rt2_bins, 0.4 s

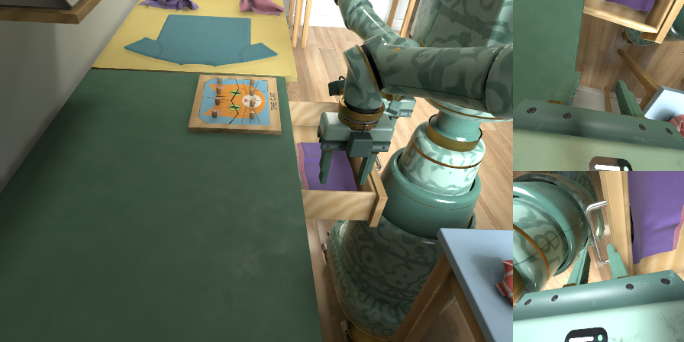R 175 -32 748, 1 0 -100, 100 -7 1, 30. L 361 254 860, 0 0 -100, -100 4 0, 60. Base. Camera 577 760 1307, -9 -76 -65, -100 7 5

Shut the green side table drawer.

0 124 128 113 128 128 128 185 128 128 128 128 128 128 116 128 128 128
